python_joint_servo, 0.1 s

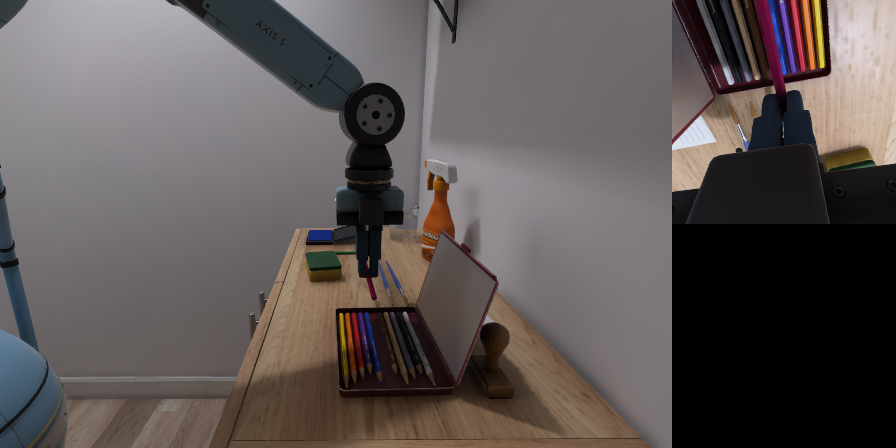R joints -61 42 -9 85 7 53 94, 583 616 86, 0 0 -100, -69 -72 0, 7. Camera 918 214 292, -69 68 -25, 71 71 -1
arm.servo_j([-1.067, 0.741, -0.151, 1.475, 0.126, 0.933, 1.646])
arm.gripper.move(0.007)

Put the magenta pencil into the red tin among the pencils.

arm.servo_j([-1.004, 0.739, -0.151, 1.502, 0.126, 0.910, 1.581])
arm.gripper.move(0.000)
